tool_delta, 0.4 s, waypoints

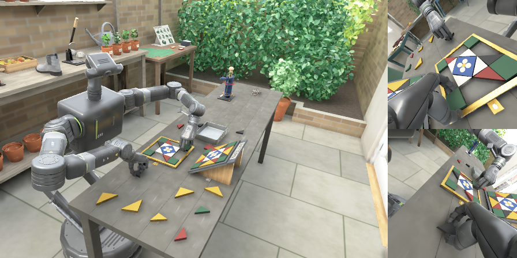R -217 808 998, 0 100 0, 53 0 85, 23, tips 15 26 124, 24 64 125, 6 64 125, -9 40 64, -21 39 58. L 12 797 1232, 4 99 9, 43 -10 90, 44, tips 15 -15 124, 24 -73 126, 7 -73 125, -10 -42 56, -22 -42 51. Base. Camera 823, 4 48 87, 100 -7 0

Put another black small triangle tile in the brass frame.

R501508481500500500485t501515496i499493498m500494498r500500496l501500497 L500500501500500500502t500501500i500498500m500498500r500501500l501502502 B500499500
